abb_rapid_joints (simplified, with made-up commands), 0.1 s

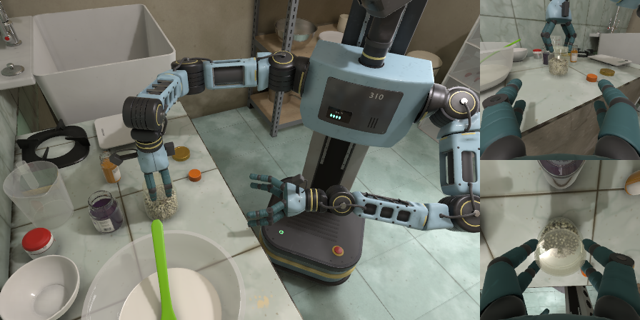R joints 80 68 -64 85 -96 105 -27, 488 -432 107, 0 0 -100, -74 -67 0, 61, tips 19 -38 131, 19 39 131, -19 39 131, -19 -38 131. L joints 52 22 -81 106 21 -12 123, 415 -195 70, 27 -95 -12, -96 -27 0, 111, tips 19 64 131, 19 -64 131, -19 -64 131, -19 64 131. Torso joints 463. Camera 931 -73 731, -68 -22 -70, -35 94 4
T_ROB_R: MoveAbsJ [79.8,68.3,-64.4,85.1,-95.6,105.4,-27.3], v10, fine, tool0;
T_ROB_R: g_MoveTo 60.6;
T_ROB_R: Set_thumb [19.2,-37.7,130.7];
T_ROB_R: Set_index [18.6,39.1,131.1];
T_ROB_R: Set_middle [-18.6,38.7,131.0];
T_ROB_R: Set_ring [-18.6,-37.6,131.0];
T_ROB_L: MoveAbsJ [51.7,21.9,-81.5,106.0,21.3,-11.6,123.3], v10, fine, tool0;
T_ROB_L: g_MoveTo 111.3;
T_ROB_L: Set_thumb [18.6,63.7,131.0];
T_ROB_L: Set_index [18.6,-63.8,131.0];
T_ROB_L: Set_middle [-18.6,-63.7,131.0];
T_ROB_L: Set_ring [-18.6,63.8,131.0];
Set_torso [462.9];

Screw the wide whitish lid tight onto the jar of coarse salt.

T_ROB_R: MoveAbsJ [79.8,68.2,-64.5,85.1,-95.5,105.6,-27.1], v20, fine, tool0;
T_ROB_R: g_MoveTo 45.6;
T_ROB_R: Set_thumb [18.7,-13.1,125.5];
T_ROB_R: Set_index [20.6,1.2,120.1];
T_ROB_R: Set_middle [-16.6,1.0,120.2];
T_ROB_R: Set_ring [-16.6,-0.6,120.0];
T_ROB_L: MoveAbsJ [51.9,21.1,-81.6,105.1,21.4,-11.5,123.3], v40, fine, tool0;
T_ROB_L: g_MoveTo 111.4;
T_ROB_L: Set_thumb [18.6,63.9,130.9];
T_ROB_L: Set_index [18.6,-63.7,130.9];
T_ROB_L: Set_middle [-18.6,-64.1,130.8];
T_ROB_L: Set_ring [-18.6,63.7,130.9];
